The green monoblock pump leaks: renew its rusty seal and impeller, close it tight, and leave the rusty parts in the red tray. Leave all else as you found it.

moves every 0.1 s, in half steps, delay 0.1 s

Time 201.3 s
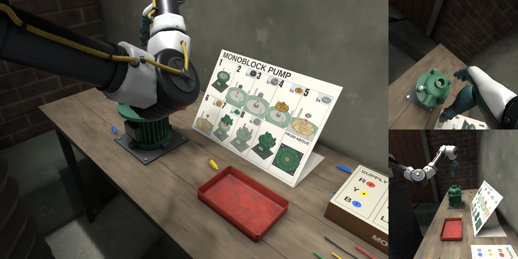C535 R471565445500600499427500568096t515488623i521606624m504606625r487607622l472604602e485554357

B510509527
B505504514
hold
hold
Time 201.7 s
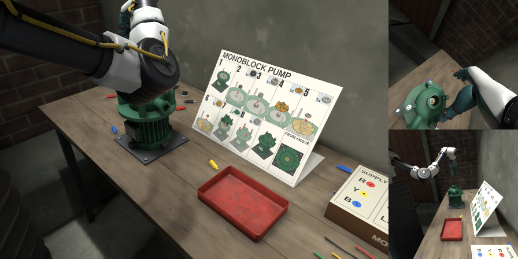C535 R458565453500600500422500563096t515488623i521606624m504606625r487607622l472604602e477553370

hold
hold
hold
hold
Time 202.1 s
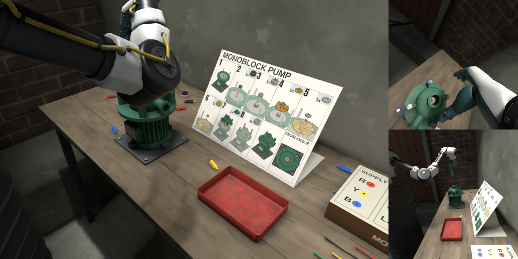C535 R459565453500600500422500563096t515488623i521606624m504606625r487607622l472604602e477554370

hold
hold
hold
hold
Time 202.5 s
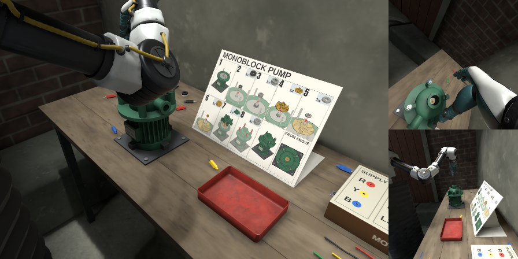C535 R459565453500600500422500563096t515488623i521606624m504606625r487607622l472604602e477554370

hold
Ri499500500m500490500r500497501
Ri497500500m500466493r500476499l501488505
Ri495500500m501445471r501442481l505457504
Ri495500500m502452457r502441455l507438480
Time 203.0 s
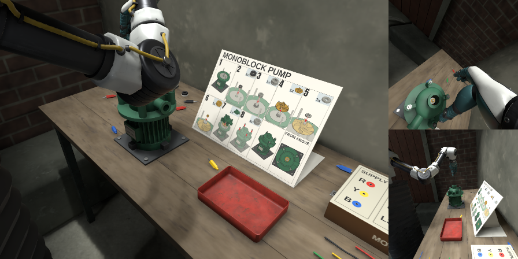C535 R459565453500600500422500563096t515488623i520606624m504592624r487599623l472601604e477554370

Rm502475462r503464451l505451456
Rm501493481l503479459
Rm500498493
Rm500499495l500502493
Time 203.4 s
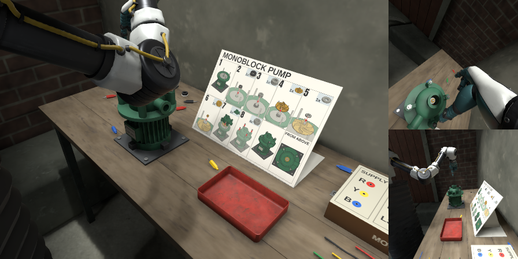C535 R459565453500600500422500563072t515488623i515605624m506544579r490540572l479537568e477554370

Rm500500496r500500498
Rr500500498l500501497
Rr500500496
hold
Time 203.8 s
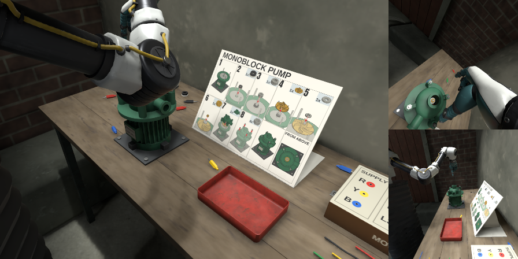C535 R459565453500600500422500563072t515488623i515605624m506544575r490540569l479539561e477554370

hold
hold
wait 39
R500500498500510500500t500503501i500498501
R505506497500522500500t500505501i500495501
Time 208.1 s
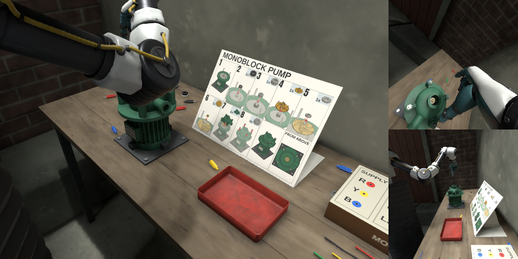C535 R459565453500600500423500563072t515488623i515605624m506544575r490540566l479539560e477554370

R511512497500534500500
R514514495500542500500t500505501i500491502m500500499l500500499
R514516495500544500500t500512503i500485503m500500497r500501498l500500497
R516518496500546498500t500504501i500496501m500500499r500501500l501500500
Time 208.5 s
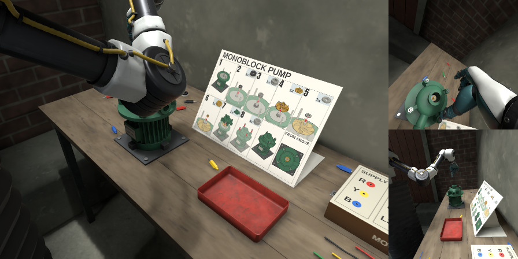C535 R462568453500600499442500581061t515494625i515597626m506544574r490540566l479539559e479555365

R515520498499546498500t500511501i500491501m500500499r500501499l500500499
R513518497498546500500t500497498i500504498m500500502r500500501l500500501
R513518497498546500500t500498498i500503498l500500501
R516518496498546500500t500498499i500503499
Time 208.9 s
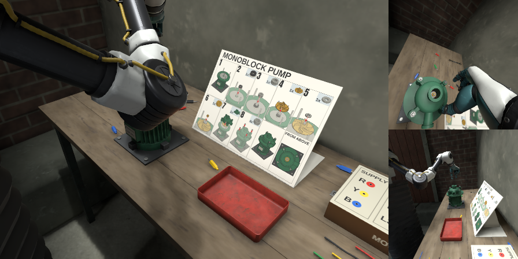C535 R465572452500600498473501596051t515501625i515590626m506544574r490540565l479539559e480559360

R516518496498546500500t500503500i500498499
R516518496498546500500t500505499i500495497
R516520496496546499500i500495495
R516518496496546499500t500504495i500495492
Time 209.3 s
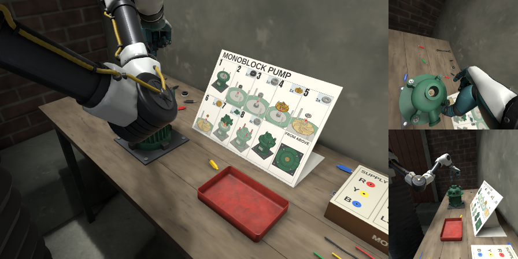C535 R469577452498600497507503600047t516504624i515588624m506544574r490540566l479539560e476564358

R513516497498546501500t500504493i500497493
R514518495498546501500t499503493i500496492
R516518496498546500500t499504492
R516518496498546500500t500506498i500496499m500500499
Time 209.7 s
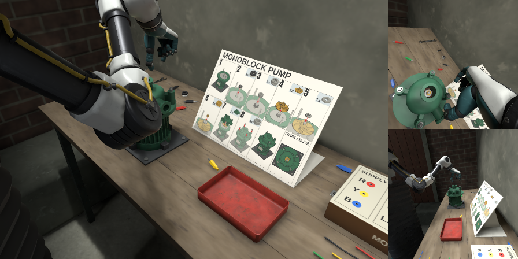C535 R473582451496600496540506592039t515509617i515582614m506544574r490540566l479539560e468569359

R514518495498546501500t501514497i501489498m500500497r500500497l500500498
R511516497498546501500t501504493i501496495m500499500r499500500l500499500
R511516497498546500500m500500501r500500501l500500501
R512516495498546500500t500497495i500502497l500500501
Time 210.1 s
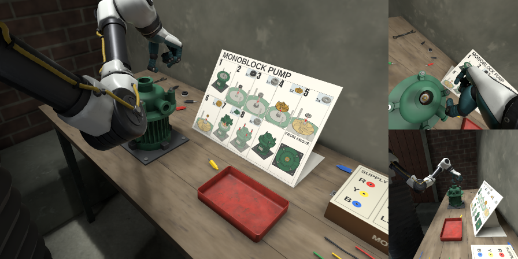C535 R476586451493600496568508573025t516518610i516574609m506543573r490540565l479539559e461572362

R512516495500546500500t500502498i500497499
R512516495500546500500t501504499i501495500
R510516494500546500500t501505499i501495500
R507514496500544500500t501510500i500495500
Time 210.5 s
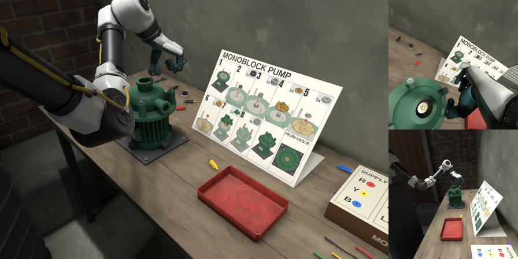C535 R479590450492600498589508546024t516519606i517572608m506544574r490540566l478539560e454574365

R507510496500536500500t501510500i500495500
R505506497500524500500i501495500
R501502496500512500500t500500499i500498499
R499498498t500500498i501494497m500500498r500500498l501500498
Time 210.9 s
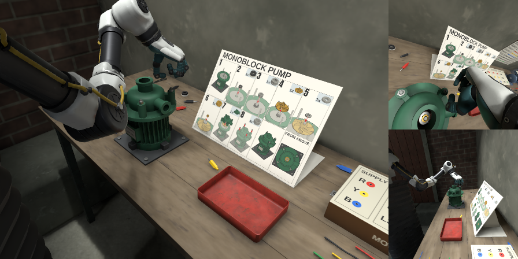C535 R480593450491600501597509524011t517529606i518566608m506544574r490540566l478539560e451573369

Rt500499500i500498500m500500501r499500500l501500500
Ri500499500m500500501
Rt500501501i500501502r500500501l500500501
Rt500504499i500497499m500500499r500500499l500500499
Rt500501500i500500501m501500500r501500500l500500501
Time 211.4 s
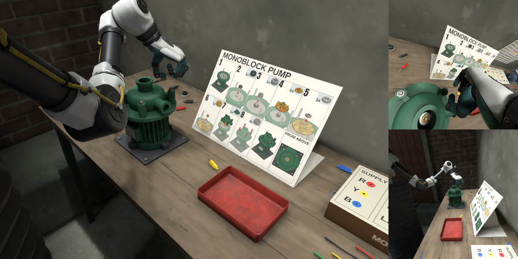C535 R480593450491600501597509524010t517529606i518564607m506543574r490540566l479539560e450573369

Rm500500501l500500501
Rm500500501r500500501
R499498498
R498510500l500500499
R500526500
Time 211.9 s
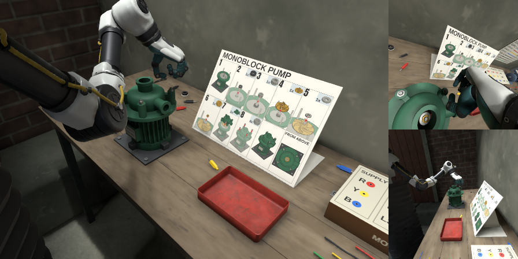C535 R480593450491600501597509524009t517530606i518564608m506543575r490540566l479539560e450573369

R500536502498502500500
R501538502
R500532502
R499524498
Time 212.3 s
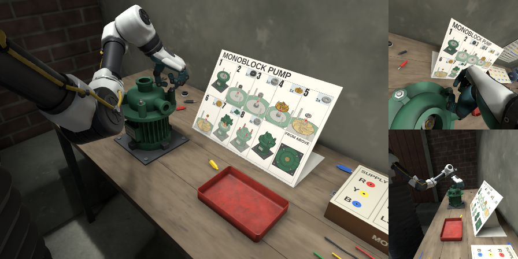C535 R481601450491600500597509523009t517530606i518564608m506543575r490540566l478539559e449574368

R499512498
hold
hold
Rt500505500i500495500
R498496500500498498500
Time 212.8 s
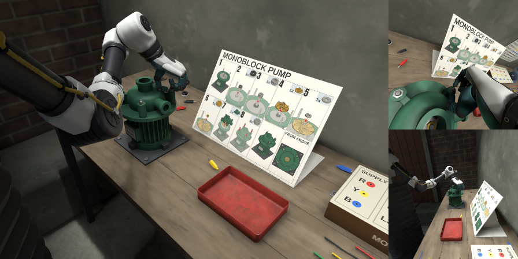C535 R481604450491600500597509523009t517530606i518564608m506543575r490540566l478539559e449575367

R498496500502494499500i500495500
R496496499502486500500t500498500i500498499
R497496497502468500500t501501498i501495497m500500498r500500499
R498498500504446499500t501505497i502492495m500500497r500500497l501500497
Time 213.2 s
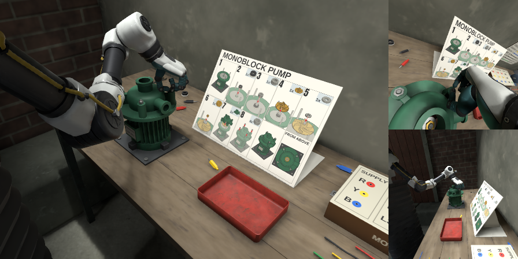C535 R481604451492600500596508528005t517532607i518562609m506543575r490540566l478539559e449575366

R498498500508418500500t501508496i502490494m500500497
R498496500510396500500m500500497r500500497
R496496499510384500500t500509496i502489495m500500497r500500497l501501497
R496496501510386500500i502489495m500500497r500500497
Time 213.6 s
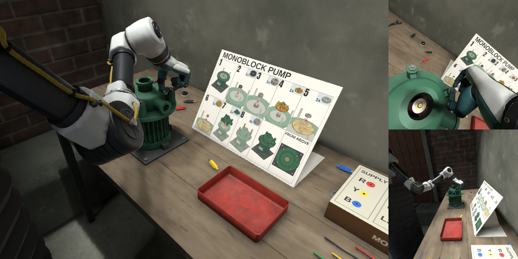C535 R481604451492600500566505575005t519532606i518562608m506543571r490540563l479539557e463575354

R494496500508398502500t499508497m500500497r500500497l500500498
R494496500508410502500m500500497r500500497l500500498
R496498499508416502500m500500497l500500498
R496498499508418502500t500507497i502488493m500500497r500501498l500501498
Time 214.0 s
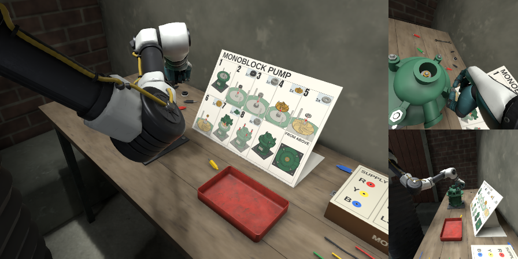C535 R481604451492600499497500600004t518534605i518562609m507543567r490540560l479540554e480564348

R494498499508418502500m500500497r500501498
R496498501508422502500t501508497i502491496m500501498l500501499
R496498499506428500500r499501499l500501499
R496498499504446499500t501506498i501494497
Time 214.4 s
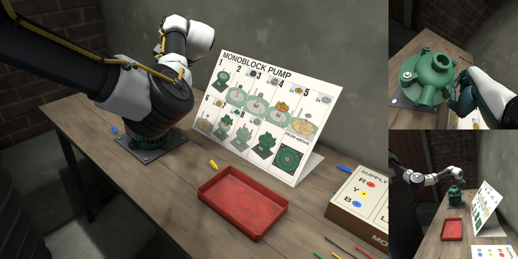C535 R481604451492600500442495581002t517534605i518559607m507544563r491541557l479541552e482558356

R496498499500492500500t500501499i500498499r500500501
R499498498496538501500t500498501i499502500m500499501r501499501l500499501
R499500496494568499500t500496501i500504500
R499498498494580499500t500496501
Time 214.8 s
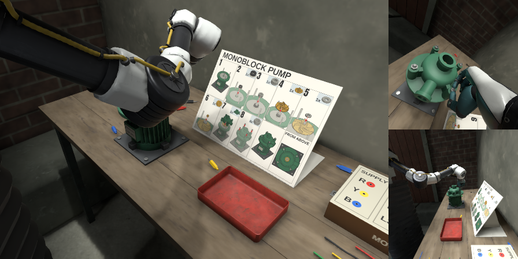C535 R481604452491600500434495575002t517534605i518559608m507544563r490541557l478541551e481558358

R499496498496582499500t500498500i500502500
R499496498496582501500t500500499i499502499m500500501
R498498500494580500500t500500499i499502500m500500505r500499502l500500503
R498498500492586498500t500499500m500500506r499501505l501499503
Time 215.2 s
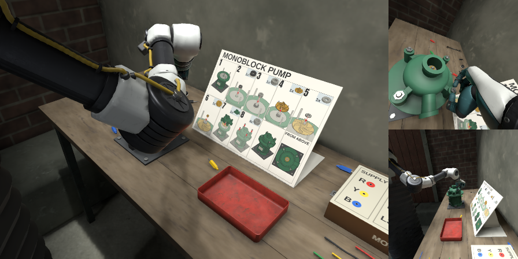C535 R481604451491600500487499599007t517531606i518563608m507543564r491540558l478540552e482562348

R498498500492598498500t500499501m500500506r499501505l500499502
R497496497492610498500t500504501i500495500m500500506r499500506l501499505
R497496497490616498500
R497496497490612500500i500499500
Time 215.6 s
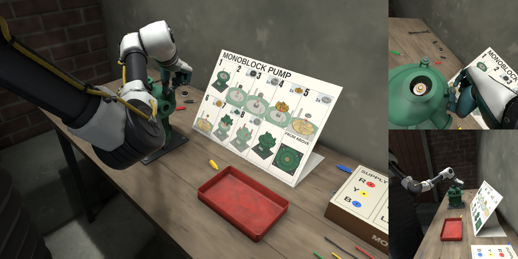C535 R481604451491600501554505584007t517531606i518563608m507543572r490541564l478539556e467573351

R495496497490592500500t500499500i500498499
R497496497492556498500t501502498i501496497m500500499r500500499
R498496500499504498500t501505497i501492496m500500497r500500497l500500498
R499498498502454499500t501508496i502490495
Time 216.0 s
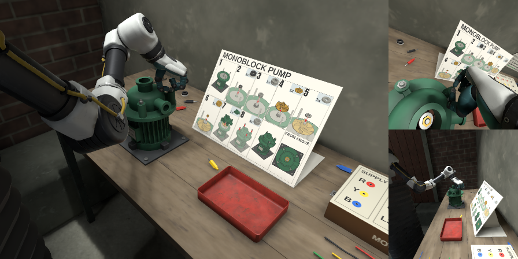C535 R481604451491600501594508534005t517533606i518563608m507543574r490540566l479539559e451576364

R499496498506414500500t501507497m500500497r500500497l501500497
R498496500508390500500t500508497i502490496m500500497r500500497
R496498501510384500500i502490495m500500497r500500497l501501498
R494498500510388500500m500500497r500500497l500500498
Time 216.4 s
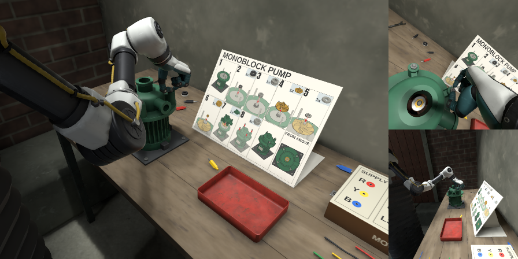C535 R482604451492600500563506577004t518534605i518562608m507543570r490540562l479539556e464575354

R496498501510400500500t501508497i502491496m500500497r500501497l500500498
R495498503508412500500m500500497l500500498
R496498501508418502500m500500497r500501498l500501498
R494498500508418502500r500501498
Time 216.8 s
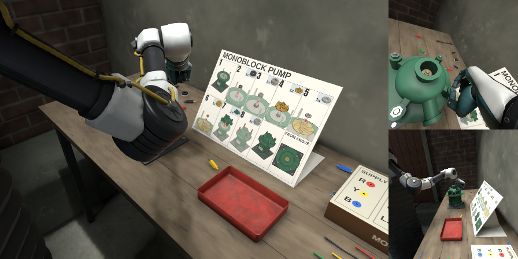C535 R481604451492600500494500600001t518535605i519559608m507543566r490540559l479539553e481564347

R496498501506420500500m500501498l500501499
R494498500506422500500
R494498500506428501500m500501499r500501499l500501499
R494498500504452501500t501504498i500495497
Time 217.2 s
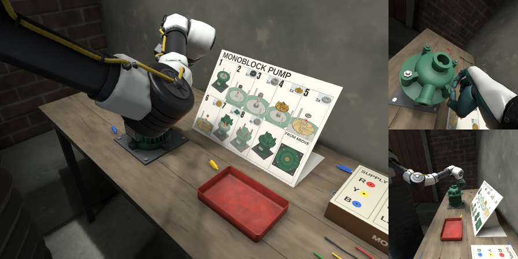C535 R481604451492600500440496580001t517535605i519559608m507544563r490541557l478541552e482558356

R494498499500502500500t500501500i500499500r500499500l500499500
R497498497496546499500t500499500i500502500m500499501r500499501l500499501
R499500496494570499500t500497500i500505500
R499498498494580499500t501496501
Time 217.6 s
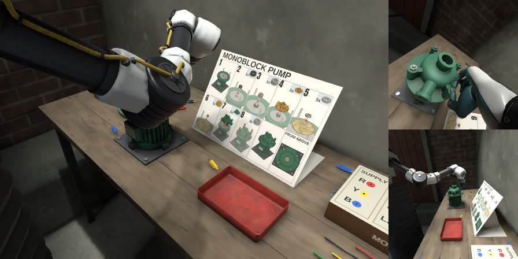C535 R481604452492600500436495577002t517534605i519559608m507544563r490541557l478540552e482558358

R499496498494584499500
R498496500496584501500t500499500i499502500m500500503r500500502l501500502
R498496500496582499500t500499500i499501500m500500506r500500504l501498503
R499496498494588499500m500500506l501499505
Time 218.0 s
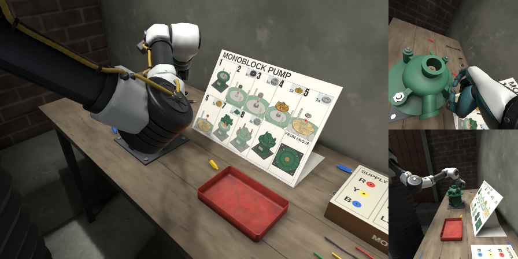C535 R481604451491600499490500599008t518531606i519564608m507543565r490541558l478540553e482563348

R499498498492602498500m500500506r500500502
R498496500490612500500t500504501i500495500m499500505r500500505l500500504
R496496499490616500500
R497496497490610498500t500504500i499500500
